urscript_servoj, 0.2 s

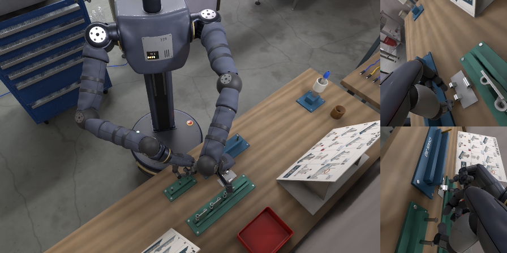R joints 51 22 -59 86 68 -50 -62, 602 28 62, 53 15 -84, -15 99 8, 7, tips 18 31 106, 18 62 108, 6 44 74, -10 41 66, -22 39 60. L joints 86 3 -116 38 93 -106 148, 608 171 52, -9 -3 -100, 43 -90 -1, 8, tips 15 -30 124, 16 -62 125, 6 -44 74, -10 -40 66, -21 -39 59. Torso joints 692. Camera 1023 -75 1051, -55 14 -82, 22 98 1
servoj([0.8954, 0.3813, -1.0240, 1.5006, 1.1825, -0.8644, -1.0866]) # right
rq_move(237) # right
set_thumb([0.018, 0.031, 0.106]) # right
set_index([0.018, 0.062, 0.108]) # right
set_middle([0.006, 0.044, 0.074]) # right
set_ring([-0.010, 0.041, 0.066]) # right
set_little([-0.022, 0.039, 0.060]) # right
servoj([1.5029, 0.0498, -2.0171, 0.6706, 1.6271, -1.8469, 2.5759]) # left
rq_move(234) # left
set_thumb([0.015, -0.030, 0.124]) # left
set_index([0.016, -0.062, 0.125]) # left
set_middle([0.006, -0.044, 0.074]) # left
set_ring([-0.010, -0.040, 0.066]) # left
set_little([-0.021, -0.039, 0.059]) # left
set_torso([0.692])

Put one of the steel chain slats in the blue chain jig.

rq_move(235) # right
set_middle([0.005, 0.044, 0.074]) # right
servoj([1.4669, 0.0324, -2.0190, 0.6280, 1.6106, -1.8258, 2.5625]) # left
set_thumb([0.015, -0.031, 0.125]) # left
set_index([0.015, -0.063, 0.125]) # left
set_middle([0.006, -0.044, 0.075]) # left
